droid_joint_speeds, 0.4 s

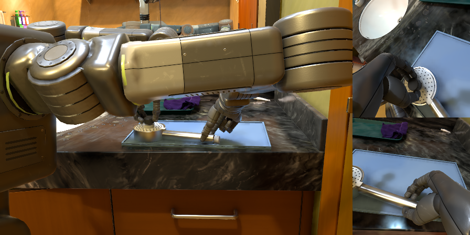R joints -47 103 42 115 91 -27 42, 491 -280 29, -2 50 -87, 100 4 0, 19, tips 16 27 124, 24 60 125, 7 62 125, -10 43 56, -22 42 51. L joints 108 -16 -96 61 90 -113 157, 481 -111 66, -2 -16 -99, -13 -98 16, 25, tips 15 -26 124, 24 -66 126, 6 -66 125, -10 -40 66, -21 -39 59. Torso joints 176. Base. Camera -316 -556 322, 88 40 -27, 40 -92 -4

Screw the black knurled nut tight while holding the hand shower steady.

[0.01, -0.01, 0.01, 0.01, 0.00, -0.02, 0.00, 0.96, 0.000, 0.000, 0.000, 0.000, 0.000, 0.000, 0.000, 0.000, 0.000, 0.000, 0.000, 0.000, 0.000, 0.000, 0.000, 0.10, 0.20, -0.05, 0.50, -0.24, 0.29, -0.74, 0.92, 0.001, -0.015, -0.004, -0.002, 0.012, -0.004, 0.000, 0.007, -0.004, 0.000, 0.000, -0.003, 0.000, 0.000, 0.000, -0.003, 0.000, 0.000, 0.000]
